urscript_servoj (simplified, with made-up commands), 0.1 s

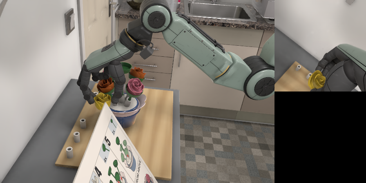R joints -25 24 102 -5 -89 8, 647 264 188, 0 1 -100, 96 27 1, 43, tips 20 23 149, 31 85 150, 8 86 150, -13 50 72. Torso joints 788. Camera 359 838 603, 27 -81 -52, -94 -34 5
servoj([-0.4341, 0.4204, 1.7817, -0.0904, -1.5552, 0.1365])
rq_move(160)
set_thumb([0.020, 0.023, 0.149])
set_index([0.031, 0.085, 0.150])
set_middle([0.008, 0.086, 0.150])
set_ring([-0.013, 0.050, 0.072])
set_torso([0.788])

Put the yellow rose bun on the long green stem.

servoj([-0.4087, 0.4578, 1.8618, -0.1214, -1.6812, 0.1493])
rq_move(195)
set_thumb([0.021, 0.029, 0.148])
set_index([0.031, 0.081, 0.149])
set_middle([0.008, 0.083, 0.149])
